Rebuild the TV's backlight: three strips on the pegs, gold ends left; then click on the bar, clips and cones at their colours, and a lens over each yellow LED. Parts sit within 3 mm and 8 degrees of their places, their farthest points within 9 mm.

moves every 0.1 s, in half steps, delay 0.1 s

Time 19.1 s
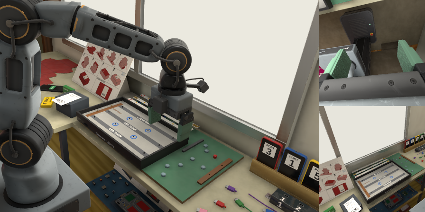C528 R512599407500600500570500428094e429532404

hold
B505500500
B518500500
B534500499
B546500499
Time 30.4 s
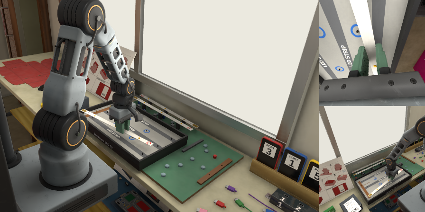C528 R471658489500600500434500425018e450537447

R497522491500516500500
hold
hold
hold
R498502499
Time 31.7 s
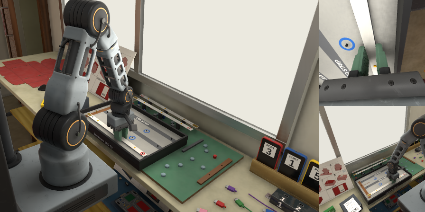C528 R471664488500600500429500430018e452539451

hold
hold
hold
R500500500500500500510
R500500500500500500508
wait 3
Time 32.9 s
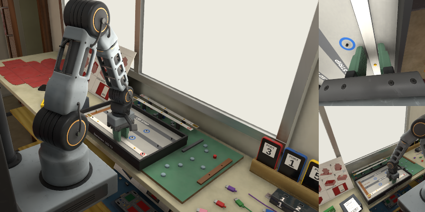C528 R471661488500600500429500430026e451538449

R530454532
R551462553
R564474567500502500500
R570484573
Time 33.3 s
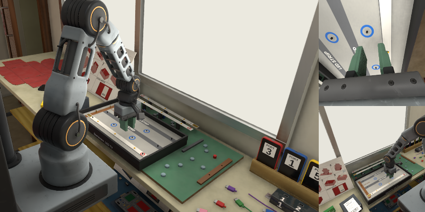C528 R480653498500600500429500430026e453539450

R573492576
R573498576
R571500576
R573500576
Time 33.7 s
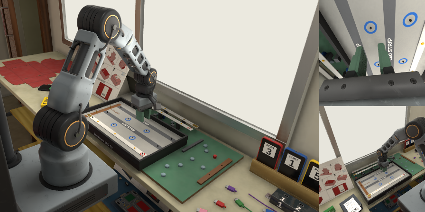C528 R495652514499600500428500430026e462546460

R573502576501500498500
R573504576
R571506576
R560510564
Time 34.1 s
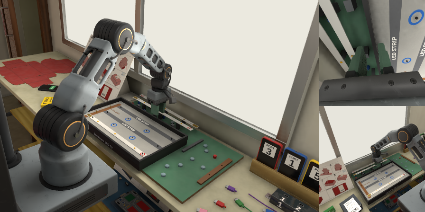C528 R511653530500600500428500430026e470558470

R545516547
R526514526
R509506511
hold
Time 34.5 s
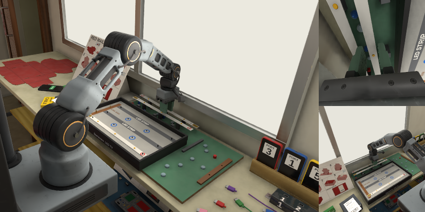C528 R517656537500600500428500430026e474566475

hold
R500500500
R502502499500502500500
R506516495
R509530492
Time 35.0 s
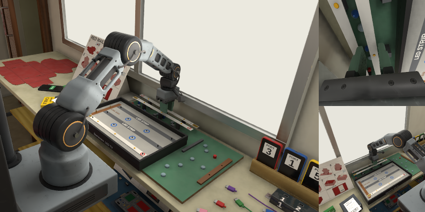C528 R517656536500600500428500431026e474567475

R507530492
R504520493
R503510497
R502504499
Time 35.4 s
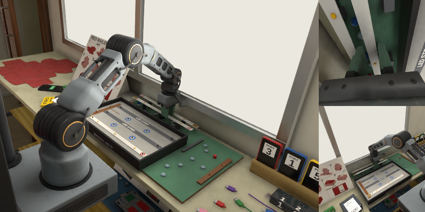C528 R519661535500600500428500431026e476568475

hold
R498500499500500500474
hold
hold
hold
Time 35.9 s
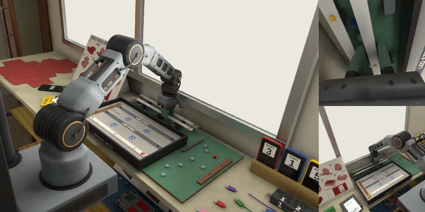C528 R519662535500600500428500431025e476568475

hold
hold
hold
hold
R500482500
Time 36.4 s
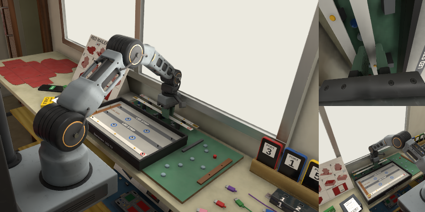C528 R519662535500600500428500431018e476568475

R499464498
R484458483
R466466467
R446480449
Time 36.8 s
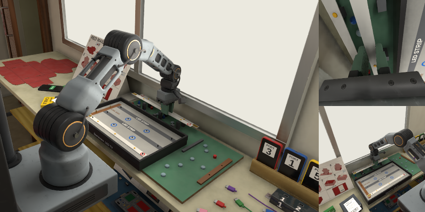C528 R515654532500600500428501431018e473561471

R434492434
R431508431500498500500
R439522440
R458534460
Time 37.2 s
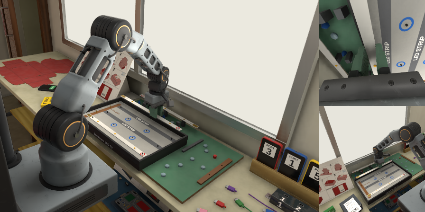C528 R502655518501600501428501430018e465550464

R479536479
R493524494
R499508498
hold
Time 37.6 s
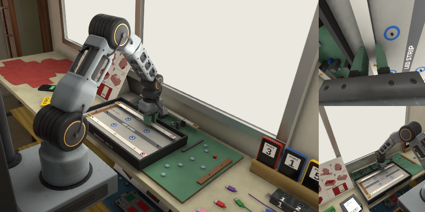C528 R499661516501600500428501430018e465551464

hold
R500504500498498501500
R499508502
R499508502
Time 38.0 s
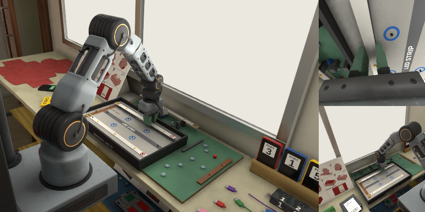C528 R499661516500600499429499430018e466552465

R500506500
R500506500
R500508500
R500508500
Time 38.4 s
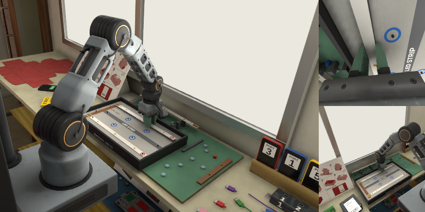C528 R499663516500600499429500430018e466552466

R500508500
hold
hold
hold
R500500500500500500510
R500500500500500500508
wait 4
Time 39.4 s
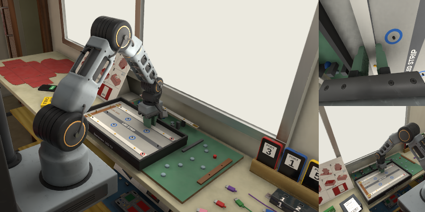C528 R499664516500600499429500430018e466553466

hold
hold
R502490501
R504472501
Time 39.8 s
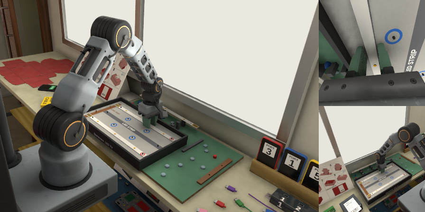C528 R499664516500600499429499430026e466553466

R511458514506500493500
R523456534515502486500
R535466550521502479500
R543478559524502474500
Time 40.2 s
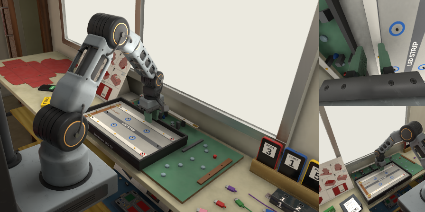C528 R502656520507600506429509430026e464550463

R546490562527502473500
R546498564527502473500
R546502564526504470500
R546506562526504470500
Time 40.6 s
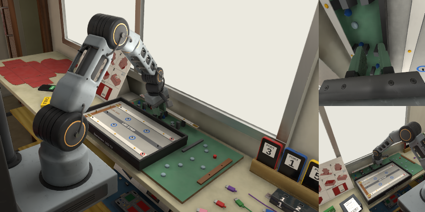C528 R512654533526594524432535436026e465552467

R540510556524502474500
R529516542518500482500
R517514526512500489500
hold
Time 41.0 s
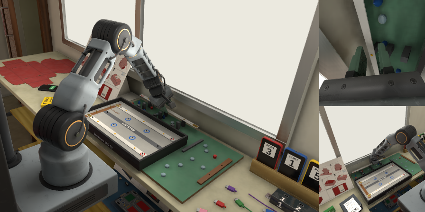C528 R519656544540584536438554443026e467557471

hold
hold
hold
R511518503
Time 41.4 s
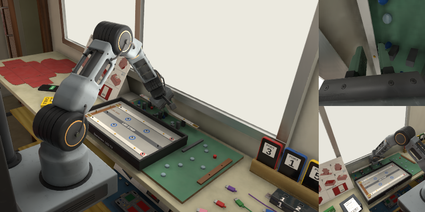C528 R519657544541583538439556444026e467558471

R522532504
R524534505
R516522503
R506510502
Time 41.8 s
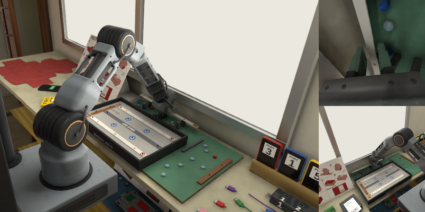C528 R523662545541583538439556444026e470562474

hold
hold
R500498500502500501474
hold
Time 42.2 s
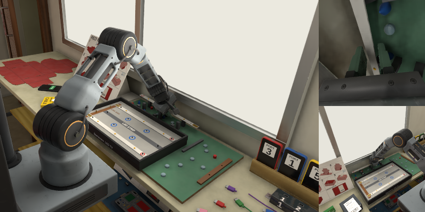C528 R523663545541583538439556444026e470563474

R502500499500500500500
hold
R500500500
hold
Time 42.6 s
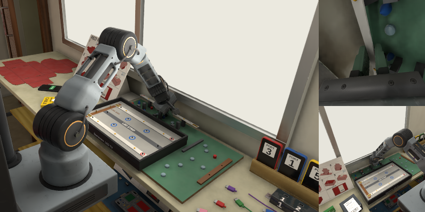C528 R524663545541583538439556444005e470563474

hold
hold
hold
R492496493
R487490488
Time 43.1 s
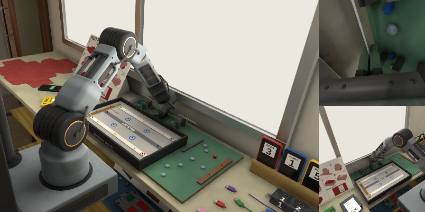C528 R524662546542582538439557445001e470562474

R476488476498496499500
R469494470500494500500
R469508472498492499500
R474514476
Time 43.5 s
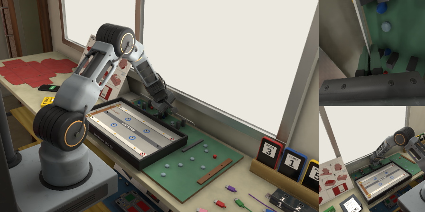C528 R520660542542582539439557445002e468558471

R486514485
R497510495498496501524
R501506498
hold
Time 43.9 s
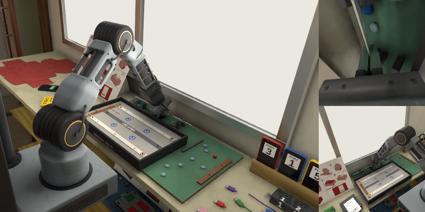C528 R517662539540583539441556442001e468558471

hold
hold
hold
hold
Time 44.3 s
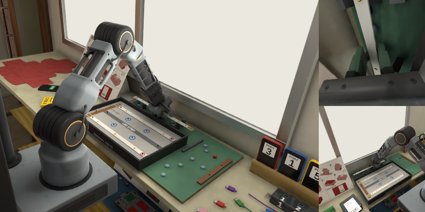C528 R517663539540583539441556442025e468558471

R500500500497502503500
R499500498491502508500
R499500498488500511500
R498500499490498512500
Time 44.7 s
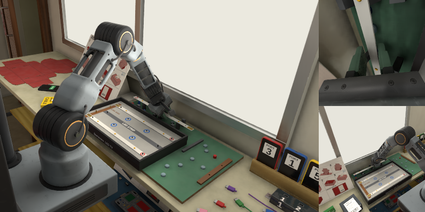C528 R517663539537586535438551440025e468558471

R496500499490500512500
R496500499485500516500
R497500497476500524497
R496498499472500529500
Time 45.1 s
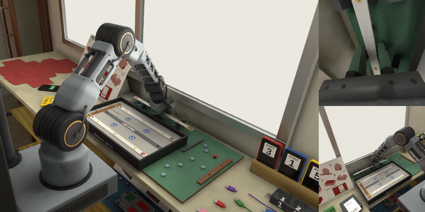C528 R517663539528592526434539436025e470560472

R494498498472500531500
R497496497472498529500
R499498498472498529500
R499498498481500521500
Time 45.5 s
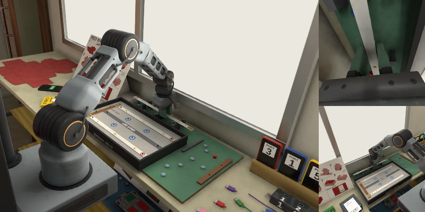C528 R516662538507600507429510430022e474568476

hold
R499498498498500501500
hold
hold
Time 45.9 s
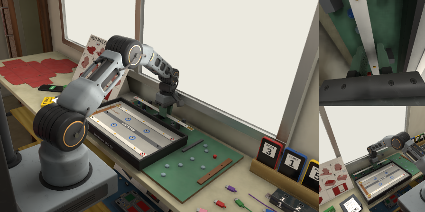C528 R516662538500600500429500430022e475570477

hold
R502500501500502500478
hold
hold
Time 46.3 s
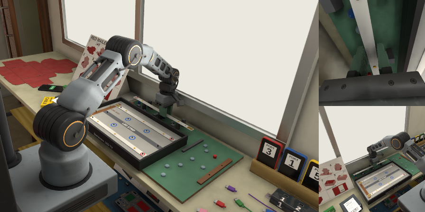C528 R516662538500600500428500431022e475570477

hold
hold
hold
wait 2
R500480500
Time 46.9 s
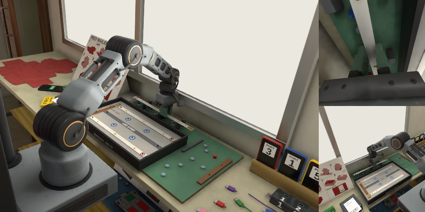C528 R516662538500600500428500431018e475570477

R494464498500496500500
R472458488500482500500
R445468473500464500500
R425478463500444500500
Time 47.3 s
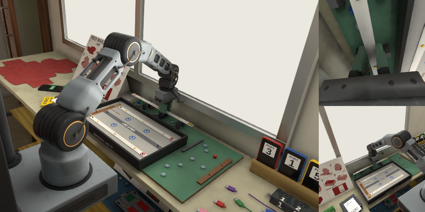C528 R513655536500600500434500425018e471562473

R414486458500430500500
R418494461500424500500
R425498463500422500500
R436500468499422502500
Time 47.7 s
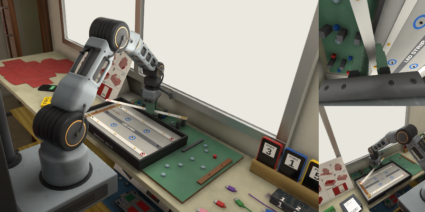C528 R496653528501600501479501402018e462551467

R443498473499420502500
R453498476500422500500
R456500479500422500500
R462500480498420499500
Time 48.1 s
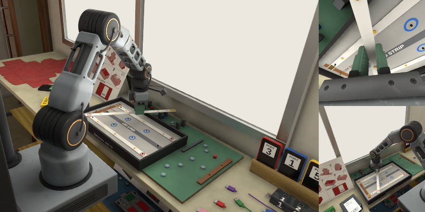C528 R484653522501600501536501407018e456547463

R467500484498420499500
R471500485500422500500
R474500488499422502500
R478500489499422502500
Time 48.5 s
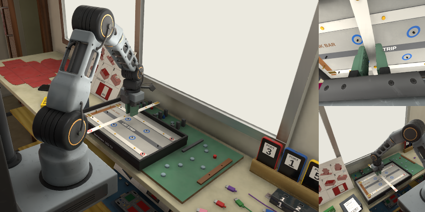C528 R477653519501600501581500442018e453544461

R480500490500420500500
R484502491500422500500
R486504492500422500500
R489506495500422500500
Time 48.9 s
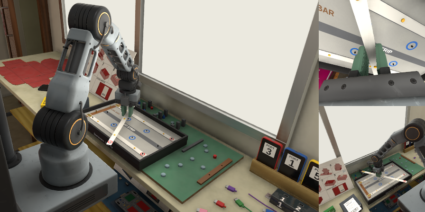C528 R474653517500600501599500488018e452543460

R491508495500422500500
R493514496500422500500
R495522496500424500500
R496528499500442500500
